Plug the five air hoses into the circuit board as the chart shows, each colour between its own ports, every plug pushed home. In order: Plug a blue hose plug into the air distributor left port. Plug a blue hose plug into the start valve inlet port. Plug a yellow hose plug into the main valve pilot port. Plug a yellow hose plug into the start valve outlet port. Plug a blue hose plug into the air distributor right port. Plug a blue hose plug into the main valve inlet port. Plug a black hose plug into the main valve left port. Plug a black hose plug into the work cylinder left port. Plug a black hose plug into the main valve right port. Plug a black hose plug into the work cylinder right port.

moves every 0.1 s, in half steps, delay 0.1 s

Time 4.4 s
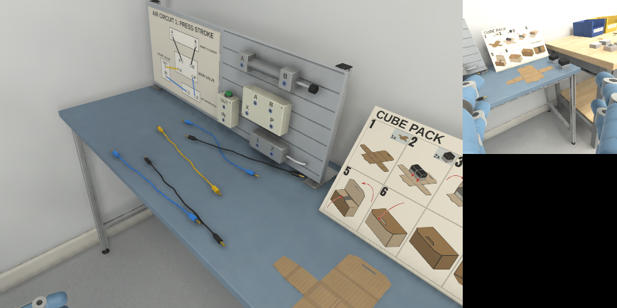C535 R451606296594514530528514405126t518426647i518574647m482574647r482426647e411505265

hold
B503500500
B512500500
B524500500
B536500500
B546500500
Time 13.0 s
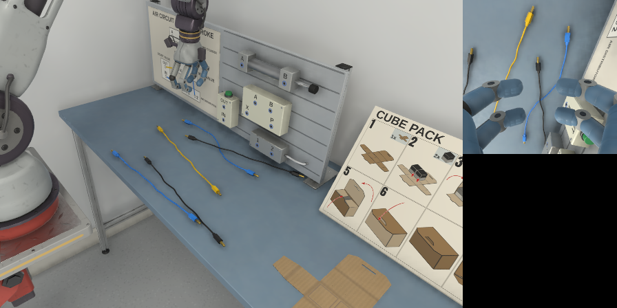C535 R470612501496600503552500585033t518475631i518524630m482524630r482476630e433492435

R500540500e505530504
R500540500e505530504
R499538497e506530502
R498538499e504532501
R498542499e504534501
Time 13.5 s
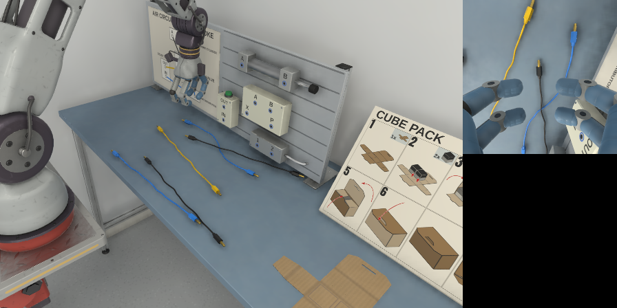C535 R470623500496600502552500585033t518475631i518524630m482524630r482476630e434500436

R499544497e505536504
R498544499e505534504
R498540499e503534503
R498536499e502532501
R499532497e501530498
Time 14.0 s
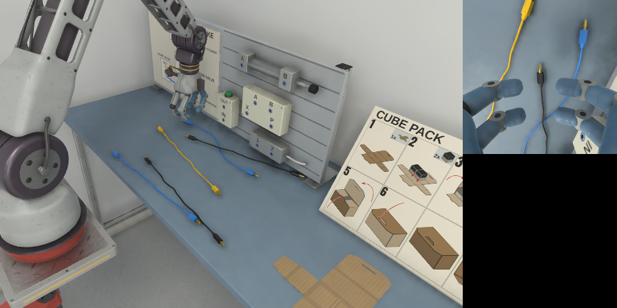C535 R469635500496600502552500585033t518475631i518524630m482524630r482476630e436510437

R499524497e499526496
R500514500e499516496
R500504500
hold
hold
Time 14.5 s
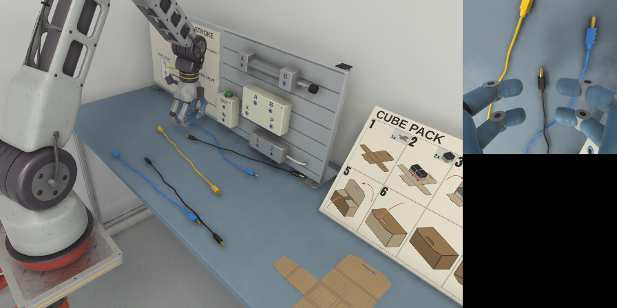C535 R469640500496600502552500585033t518475631i518524630m482524630r482476630e435515436

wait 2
B499500500
R503500503 B498500500
R506500506 B496500500
R510502509 B494500500
R512502510 B492500500
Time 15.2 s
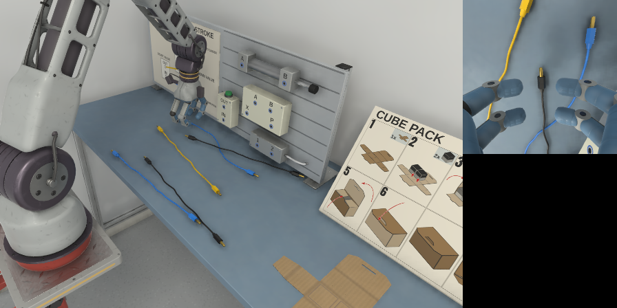C535 R469640500495600502552500585033t518475631i518524630m482524630r482476630e435515436

R513500512 B490500500
R516500515 B489500500
R518500516 B488500500
R521500519 B487500500
R521500519 B485500500
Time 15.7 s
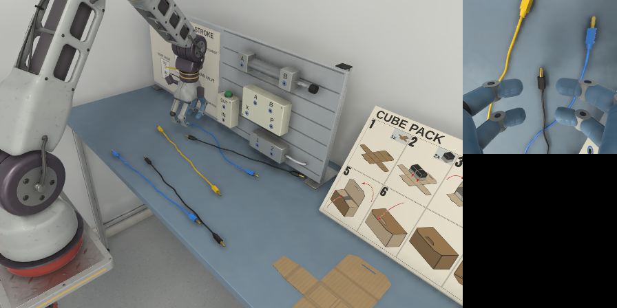C535 R469640500495600502552500585033t518475631i518524630m482524630r482476630e434518435

R523500520 B485500500
R523500520 B484500500
R524502522 B484500500
R523500522 B484500500
R523500520 B485500500
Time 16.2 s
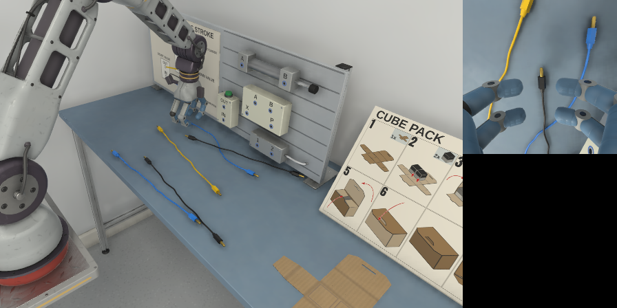C535 R469640500495600502552501585033t518475631i518524630m482524630r482476630e431522433

R523500520 B485500500
R521500519 B486500500
R517500518 B487500500
R518500516 B488500500
R517500514 B490500501
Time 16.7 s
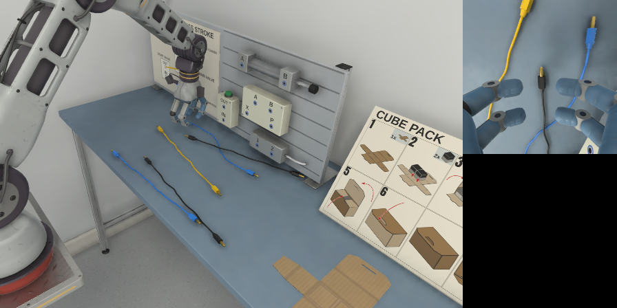C535 R469640500495600502552501585033t518475631i518524630m482524630r482476630e428526431

R513500510 B491500501
R510500509 B493500500
R506500506 B495500499
R505502506 B497500500
hold
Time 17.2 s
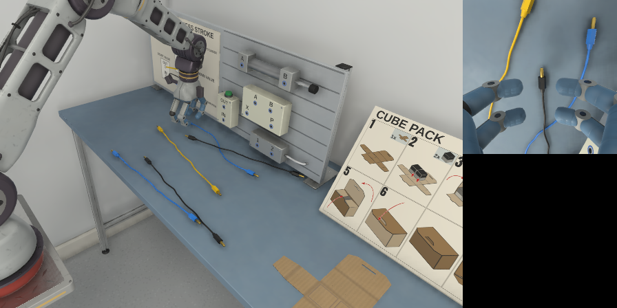C535 R469640500495600502552500585033t518475631i518524630m482524630r482476630e427529430

hold
hold
hold
R496528505t500504500i500497501m500497501r500503501
R493556510500498500500t500503499i500496499m500496499r500504499
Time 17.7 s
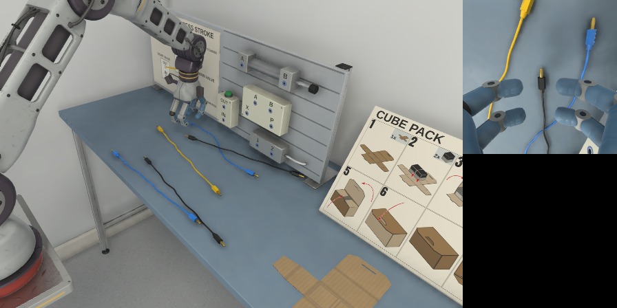C535 R469641500495600503552500585033t518475631i518524630m482524630r482476630e427529430

R491570510t500510496i500486494m500486494r500514494
R493564508t500501500i500498500m500498500r500502500
R496554505t500503499i500493498m500493498r500507498
R497538501t500497502i500505503m500505503r500495503
R497520501t500498501i500504502m500504502r500496502
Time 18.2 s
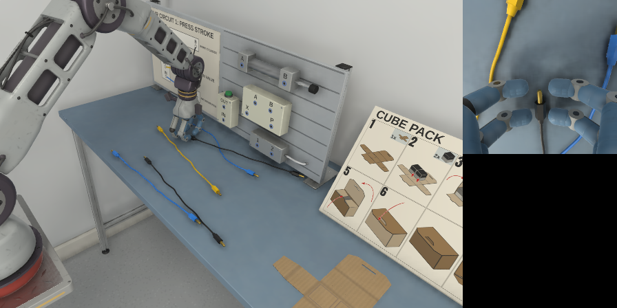C535 R467657502495600502552501586018t518481629i518516628m482516628r482484628e429536436

R500506500
hold
Rm500502501r500497501
Rt500504500i500498500m500499501r500500501
Rt500506500i500495500m500496501r500504501
Rm500495500
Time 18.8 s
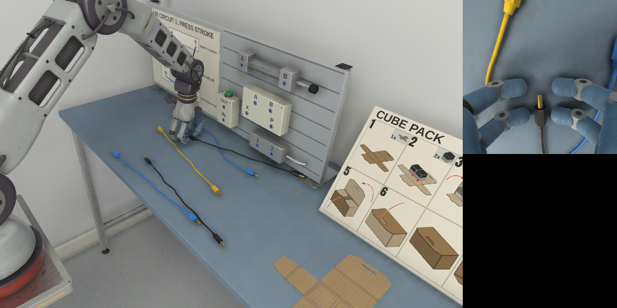C535 R467659502495600502551500586025t518479631i518520630m482520630r482480630e429537437

R500502500500498500500t500504500i500495500m500495500r500505500
Ri500495500m500495500r500505500
Rt500502500i500495500m500495500r500505500
Rt500503500i500495500m500495500r500504500
Rt500503500i500495500m500501500r500499500
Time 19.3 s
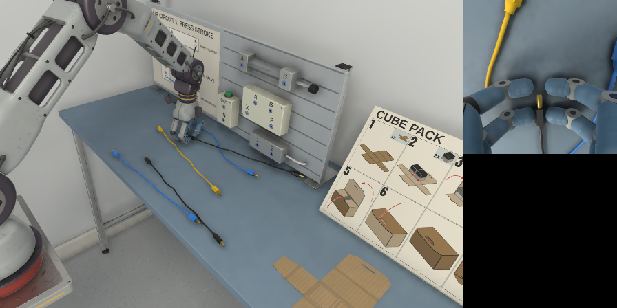C535 R467659502496600502551500586010t518486631i518513631m482514631r482486630e429537437

Rt500504500i500495500m500501500r500499500
Rt500504500i500495500
Rt500504500i500495500
Rt500504500
Rt500504500
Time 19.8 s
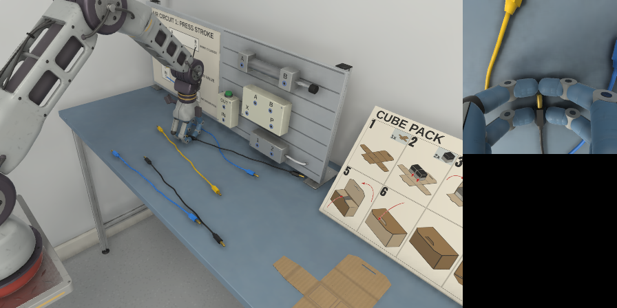C535 R467659502496600502551500586000t518492631i518506631m482514630r482486630e429537437

Rt500500498i500497498m500498499r500502499
Rt500500498i500496497m500497498r500503499
Rt500501498i500495497m500496499r500504499
Rm500496499
hold
hold
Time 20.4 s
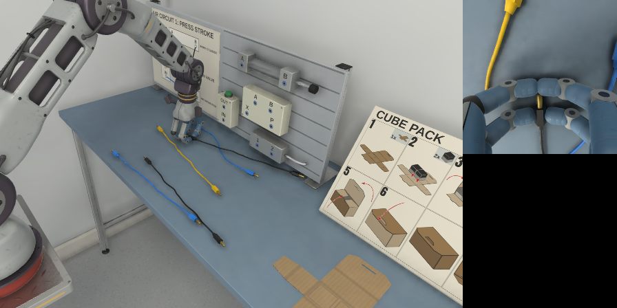C535 R467659502496600502551500586000t518492630i518505630m482513630r482487630e429537437

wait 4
Ri500497499
R500502500
Ri500497498
hold
Rt500501499
Ri500498498
R500504500
hold
hold
R497478503502500501500
R489456509504502499500
R466450527513502492500
R446464546521504486500
R432476558533504481500
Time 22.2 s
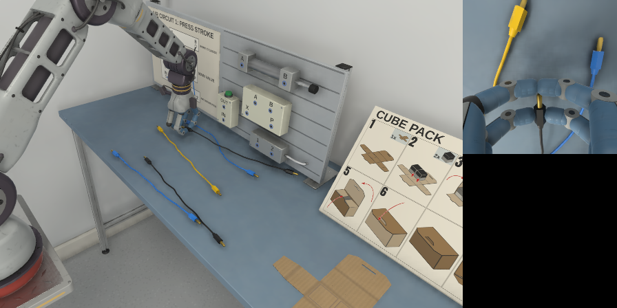C535 R462651507500600509552492585000t518492630i518505630m482513631r482487630e425533435

R425492565540504479500
R420496567539504483500
R420496567535504490500
R420496567523504499500
R420498567511504505500
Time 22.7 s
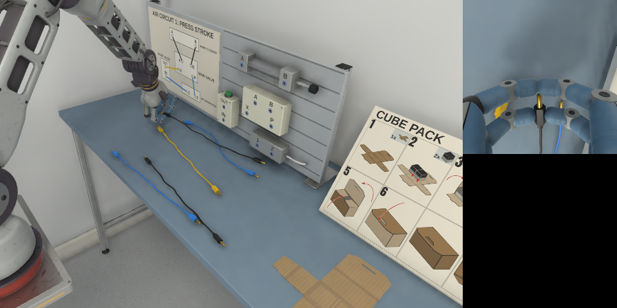C535 R442648525515591539552459575000t518492630i518505630m482513631r482487630e410526435

R422498568503504509500
R422498568498502512500
R422498568485502514500
R424500568472502516500
R430502564466502516500
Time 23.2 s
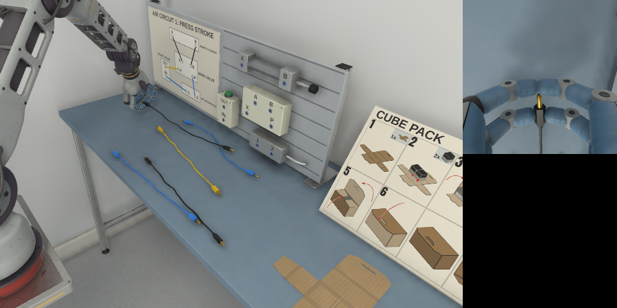C535 R421648544507594534558469575000t518492630i518505630m482513631r482487630e401533444

R436504557464502516500
R443516549467502513500
R454534540474502509500
R471542525484502505500
R488542511493502502500
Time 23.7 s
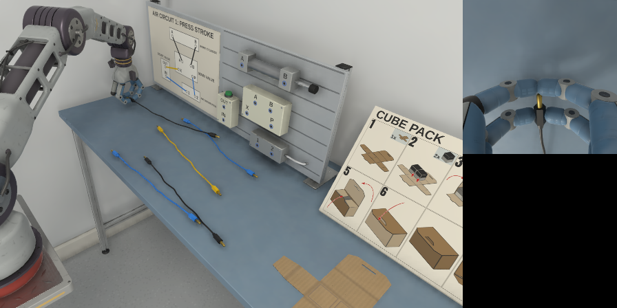C535 R405653557496600505562498579000t518492630i518505630m482513631r482487630e397559462

R497530503
R501514503500500500500
hold
hold
hold
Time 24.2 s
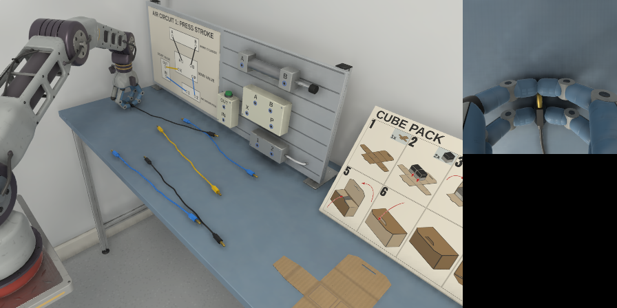C535 R404658557496600503562500578000t518492630i518505630m482513631r482487630e396567465

Ri500498499
Rt500497500i500504500m500500499r500500499
Rt500488502i500514501m500507500r500493500
Rt500483502i500520501m500512500r500489500
Rm500511500r500489500
Rr500493500
Rt500498499m500503500
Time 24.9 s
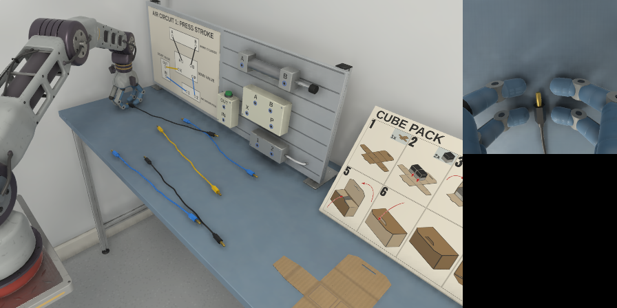C535 R404658557496600503562500578029t518477632i518521631m482522631r482478630e396567465

hold
hold
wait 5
R501494498
R502476494
R508456488
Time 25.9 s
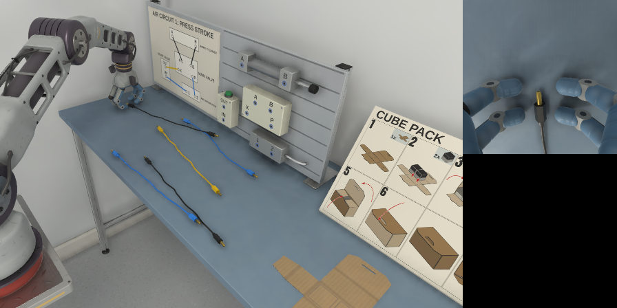C535 R405657557496600503562500578035t518474631i518525631m482525630r482475630e396566465

R525448466
R543452444
R554460429505500497500
R560472422512500495500
R562474417519500493500
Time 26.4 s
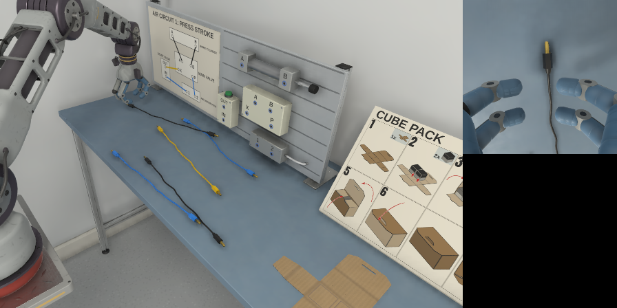C535 R414645544497600507562497578035t518474631i518525631m482525630r482475630e400548456

R562478417526502491500
R560478416529502488500
R560480416528502484500
R560480416526502483500
R560480416522502484500
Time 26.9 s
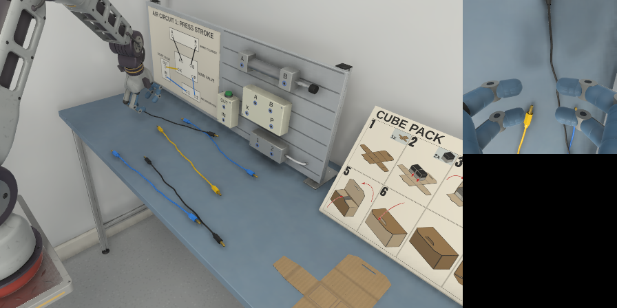C535 R431639522508595531561470573035t518474631i518525631m482525630r482475630e404522433

R562480417517502484500
R561482419511502485500
R561482420502502488500
R561482420497504491500
R563482419494504492500
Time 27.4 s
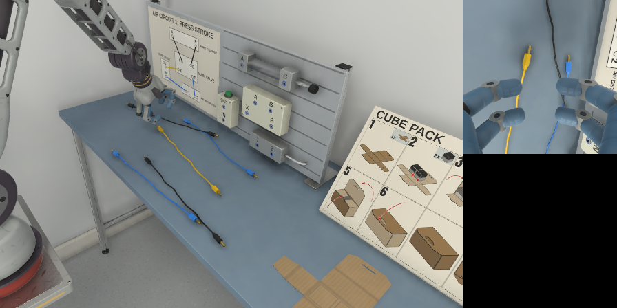C535 R448633500521589541558455568035t518474631i518525631m482525630r482475630e406511414

R563482419494502494500
R563484419491502495500
R565486420489504495500
R571492426485504500500
R580498433482502505500
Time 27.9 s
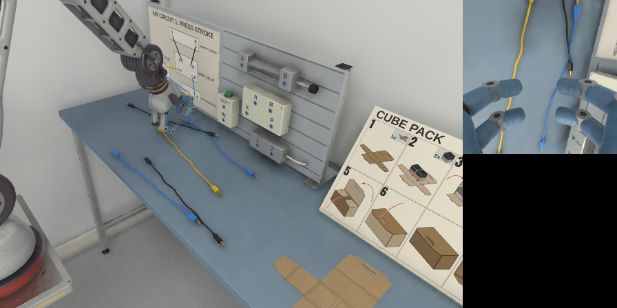C535 R465629477526590534557457570035t518474631i518525631m482525630r482475630e409505401

R587508443477502512500
R590518453476502518500
R594528462475500519500
R596530467476500522500
R596534474480500523500
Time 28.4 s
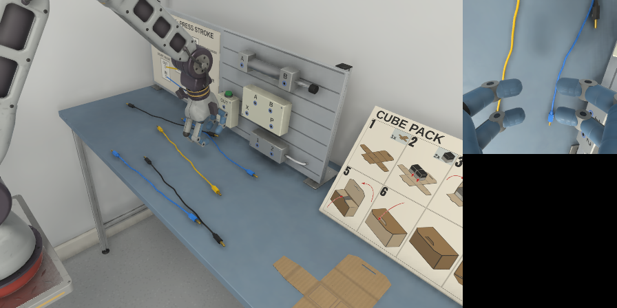C535 R489633463512598515562481576035t518474631i518525631m482525630r482475630e424511403

R592534474483500520500
R578536478487500515500
R564536482493500508500
R543536488497500503500
R523532493
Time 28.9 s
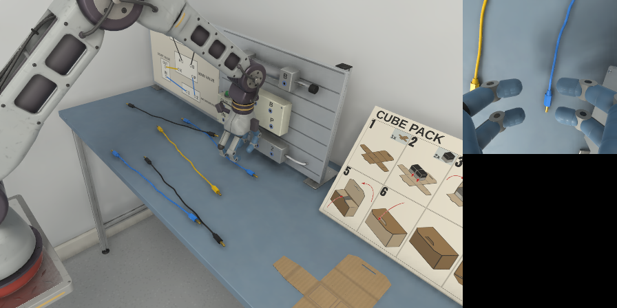C535 R510643457496600504563499577035t518474631i518525631m482525630r482475630e445527409

R509520499500500500500
hold
hold
hold
R505518506497508497500t500504499i500498499m500498500r500501500
R509538511495516496500t500503499m500499500
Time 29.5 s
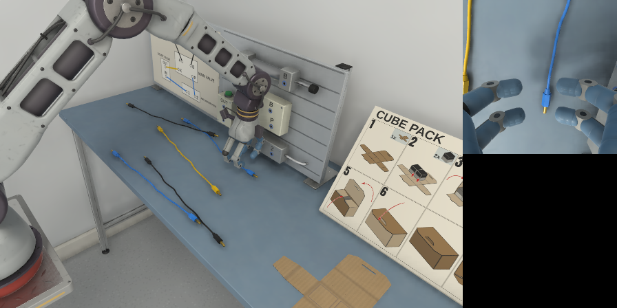C535 R511646456496600504563500577035t518474631i518525631m482525630r482475630e449530410

R509546511495516494500t500507498i500492497m500493498r500507498
R508542509497514495500t500501500i500499500m500499500r500501500
R503538503t500499500r500501500
R502530501t500504498i500491496m500490496r500510496
R500516500t500499501i500499501m500499501r500501501
